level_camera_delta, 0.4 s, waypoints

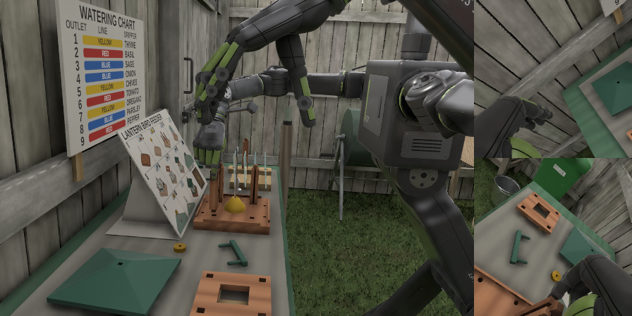R -47 296 929, -1 100 0, -9 0 -100, 8, tips 17 30 124, 16 61 125, 7 45 62, -10 43 56, -22 42 51. L 27 62 427, 0 100 0, 100 0 -8, 96, tips 15 12 123, 21 -106 124, 4 -106 125, -13 -107 122, -28 -104 102. Base. Camera 1271, 1 26 97, 100 -4 0

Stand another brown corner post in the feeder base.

R502506500500494500492t502517495i502482494m500499501r500500500l501499501 L500500500 B500500500
